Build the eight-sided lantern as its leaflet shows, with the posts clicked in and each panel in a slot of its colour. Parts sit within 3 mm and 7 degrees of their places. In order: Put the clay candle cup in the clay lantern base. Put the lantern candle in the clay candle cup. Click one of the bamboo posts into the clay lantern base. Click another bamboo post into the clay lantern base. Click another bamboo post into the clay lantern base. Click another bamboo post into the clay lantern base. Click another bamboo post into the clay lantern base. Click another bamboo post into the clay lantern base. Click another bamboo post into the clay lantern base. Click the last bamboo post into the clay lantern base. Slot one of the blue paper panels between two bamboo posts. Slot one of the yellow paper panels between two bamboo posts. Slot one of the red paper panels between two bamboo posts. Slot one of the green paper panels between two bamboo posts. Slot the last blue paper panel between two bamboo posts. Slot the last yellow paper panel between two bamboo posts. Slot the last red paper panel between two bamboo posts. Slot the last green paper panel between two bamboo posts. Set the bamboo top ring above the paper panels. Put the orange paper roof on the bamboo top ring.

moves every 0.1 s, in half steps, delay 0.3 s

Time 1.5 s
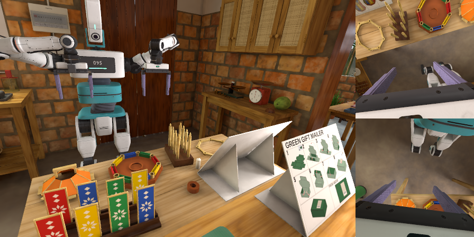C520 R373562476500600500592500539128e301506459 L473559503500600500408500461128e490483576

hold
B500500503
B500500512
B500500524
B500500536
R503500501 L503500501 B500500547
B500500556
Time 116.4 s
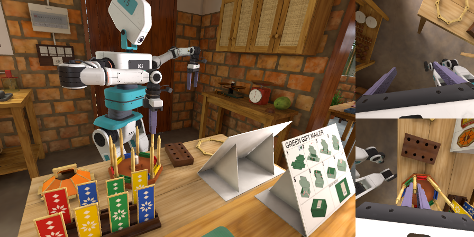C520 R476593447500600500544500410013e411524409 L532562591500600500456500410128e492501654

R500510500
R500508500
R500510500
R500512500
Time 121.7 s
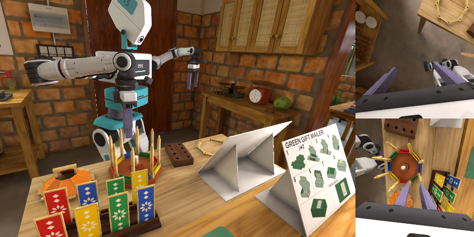C520 R455578396500600501542501409034e382523409 L532562591500600500456500410128e492501654

R460524406498502501500e492496503 Le500500500
R460526406497504499500
R463524409
R468520422
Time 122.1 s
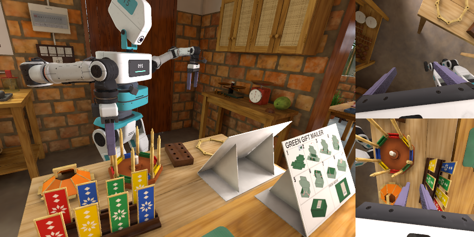C520 R447583378500600501541501409034e379524410 L532562591500600500456500410128e492501654

R478516440
R487510460
R492504477498502501500
R497502491
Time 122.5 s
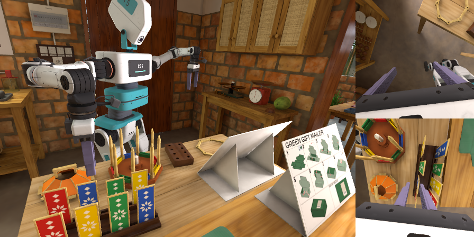C520 R439588360500600501540501408034e382524409 L532562591500600500456500410128e492501654

hold
R502500499
hold
hold
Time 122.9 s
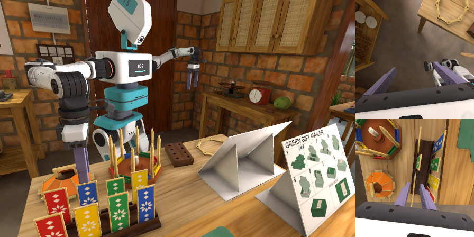C520 R438589357500600500539500408034e383524409 L532562591500600500456500410128e492501654

hold
R502516499500498500500
R501536497
R501552497500498500500
R503560497500496500500
R503564497
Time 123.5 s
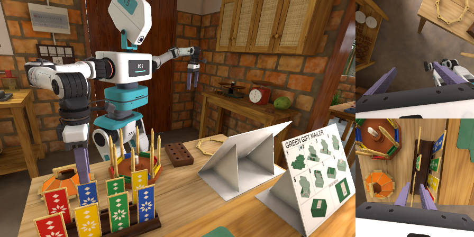C520 R439593357500600500540500408034e384525409 L532562591500600500456500410128e492501654

R502564499
R500562500
R500556500
R500540500
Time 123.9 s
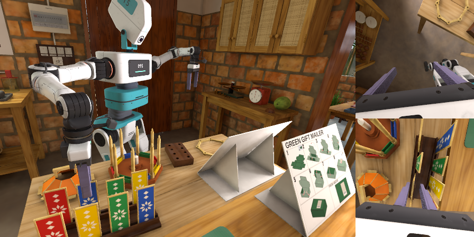C520 R439607356500600500541500409034e386528408 L532562591500600500456500410128e492501654

R498524501
R498512501
R500504500
hold
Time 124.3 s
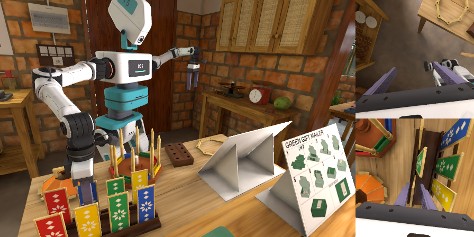C520 R439616356500600500541500409034e388531408 L532562591500600500456500410128e492501654

R500498500500500500466
hold
R500500500
hold
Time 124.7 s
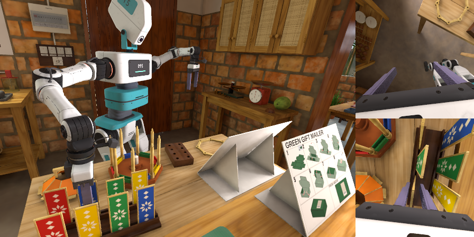C520 R439616356500600500541500409030e388531408 L532562591500600500456500410128e492501654

hold
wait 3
R500478500
R500452500
R501426504
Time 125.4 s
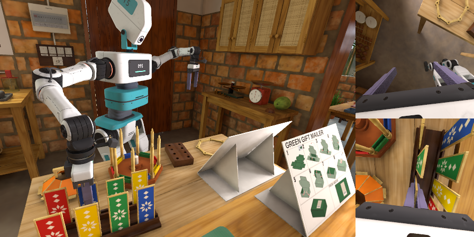C520 R439616356500600500541500409005e388531408 L532562591500600500456500410128e492501654

R501406508
R502398518
R502400531
R503406547501498502500
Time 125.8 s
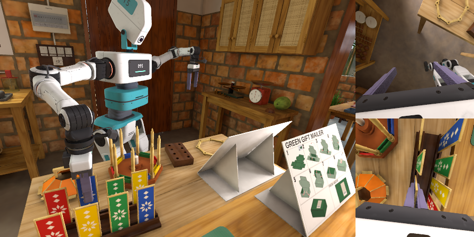C520 R439601357500600500541499409005e384527409 L532562591500600500456500410128e492501654

R506414561
R508426575502498499500
R510438587502496499500
R509450596503496501500
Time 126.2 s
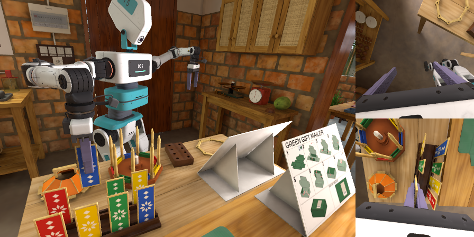C520 R440582365500600499542499409005e378524410 L532562591500600500456500410128e492501654

R511462602
R512472606504496501500
R511482608
R512490610504496501500
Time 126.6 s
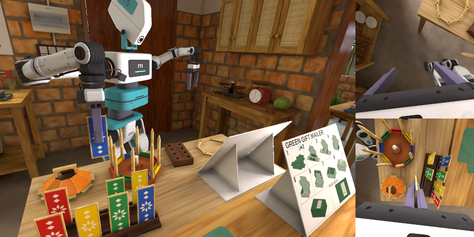C520 R442569385500600498544498410005e373523411 L532562591500600500456500410128e492501654

R512496610
R512502610503496501500e509490497 Le500500500
R512506612
R514508611504496499500
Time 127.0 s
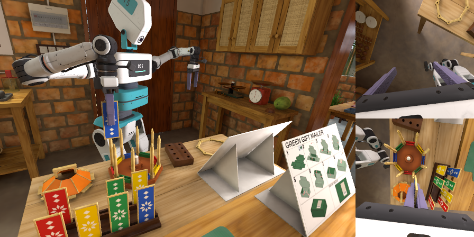C520 R444565411500600499546499411005e373523411 L532562591500600500456500410128e492501654

R510512606504496501500
R509512590
R509510571504498501500
R506508549
